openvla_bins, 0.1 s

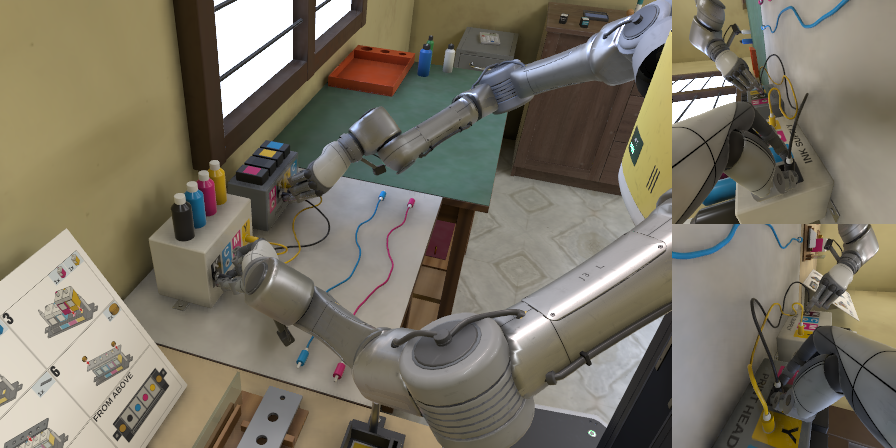R -98 -65 1231, -80 32 51, -28 55 -79, 4, tips 16 36 134, 17 64 136, 7 48 68, -11 47 60. L -190 93 1005, -78 21 58, -42 52 -74, 6, tips 16 -34 133, 19 -62 135, 7 -49 68, -11 -46 60. Base. Camera 727, 4 -81 -58

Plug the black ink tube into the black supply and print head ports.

130 128 128 128 128 129 24 128 128 128 128 129 128 128 127 131 128 127 131 129 128 128 127 121 122 22 128 128 128 128 128 128 128 128 128 128 128 128 128 128 128
